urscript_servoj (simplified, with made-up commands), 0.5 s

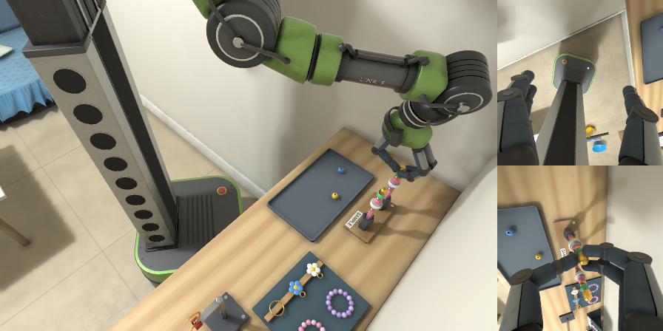R joints 17 22 62 15 -104 38, 564 -364 142, 15 -20 -97, 57 -78 25, 2, tips 0 -10 128, 12 11 130, -12 8 130. L joints -29 -19 126 30 -78 131, 319 23 255, 2 -2 -100, 18 -98 2, 126, tips 0 75 145, 12 -74 147, -12 -74 147. Torso joints 842. Base. Camera 202 -733 669, 6 64 -77, 99 -13 -3
right: servoj([0.3031, 0.3869, 1.0768, 0.2670, -1.8209, 0.6566])
right: rq_move(250)
right: set_thumb([0.000, -0.010, 0.128])
right: set_index([0.012, 0.011, 0.130])
right: set_middle([-0.012, 0.008, 0.130])
left: servoj([-0.5145, -0.3364, 2.1912, 0.5316, -1.3641, 2.2783])
left: rq_move(0)
left: set_thumb([0.000, 0.075, 0.145])
left: set_index([0.012, -0.074, 0.147])
left: set_middle([-0.012, -0.074, 0.147])
set_torso([0.842])
set_base([0.000, 0.000, 0.0000])

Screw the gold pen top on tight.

right: servoj([0.3179, 0.3317, 1.1590, 0.4380, -1.3444, 1.8546])
right: rq_move(255)
right: set_thumb([0.000, -0.006, 0.126])
right: set_index([0.012, 0.007, 0.128])
right: set_middle([-0.012, 0.007, 0.129])
